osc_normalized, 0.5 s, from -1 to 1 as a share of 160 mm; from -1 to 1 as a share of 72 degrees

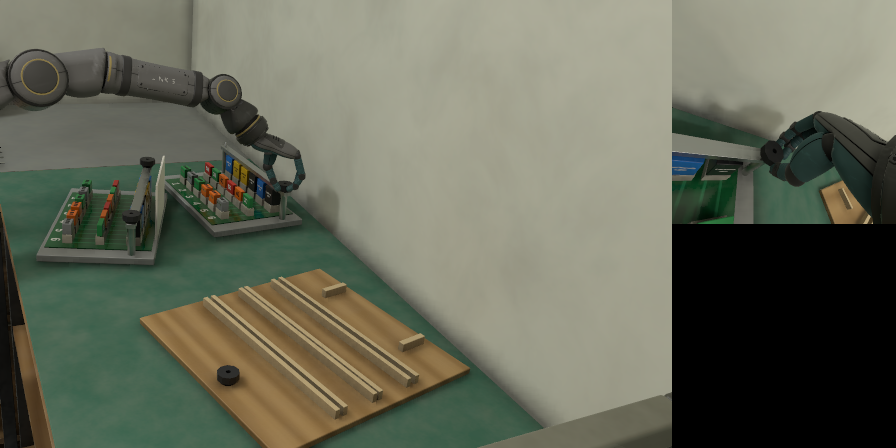R 747 13 90, 15 0 -99, 87 -48 13, 14, tips 9 25 103, 19 55 105, 5 48 103. Base. Camera 180 -1190 590, 46 80 -39, 88 -45 11

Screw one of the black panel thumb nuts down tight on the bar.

[-0.001, 0.011, 0.006, -0.073, 0.004, 0.478, 0.49, -0.074, -0.118, 0.029, 0.006, 0.085, 0.022, -0.001, 0.028, 0.006, 0.000, 0.000, 0.000]
